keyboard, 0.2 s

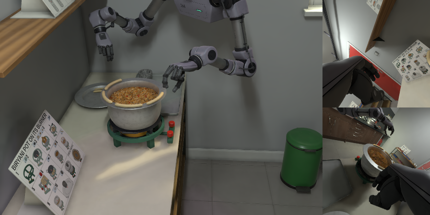R -313 797 1904, -1 100 -1, 41 -1 -91, 21, tips 15 29 125, 22 65 125, 5 65 125, -11 40 66, -27 38 60. L 12 721 1390, -40 75 -53, 72 61 32, 34, tips 15 -23 124, 23 -71 126, 5 -72 126, -11 -40 66, -27 -38 59. Base. Camera 1122, -2 51 86, 100 4 0

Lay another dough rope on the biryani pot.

R> a11 f23 w17 e2 l1 x1
